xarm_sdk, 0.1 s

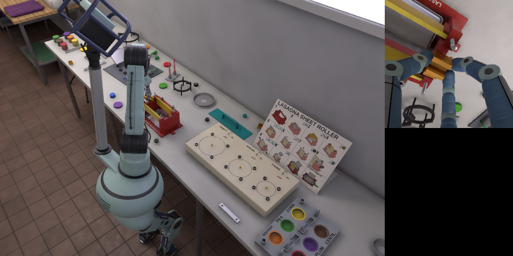R 293 346 144, 0 0 -100, 8 100 0, 20, tips 0 -32 149, 10 5 146, -10 5 146. Base. Camera -524 -873 1250, 51 51 -69, 71 -71 0
arm.set_servo_cartesian([293.4, 346.4, 144.5, -180.0, 0.0, 175.3])
arm.set_gripper_position(121)
arm.move_thumb(0.0, -32.2, 149.1)
arm.move_index(9.7, 5.3, 146.2)
arm.move_middle(-9.6, 5.2, 146.1)
base.move(0.0, 0.0, 0.0)

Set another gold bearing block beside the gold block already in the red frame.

arm.set_servo_cartesian([293.2, 346.8, 144.2, -179.3, 0.1, 175.2])
arm.set_gripper_position(31)
arm.move_thumb(0.0, -25.9, 147.6)
arm.move_index(7.2, 1.8, 144.7)
arm.move_middle(-7.3, 1.0, 144.1)
base.move(0.0, 0.2, 0.0)
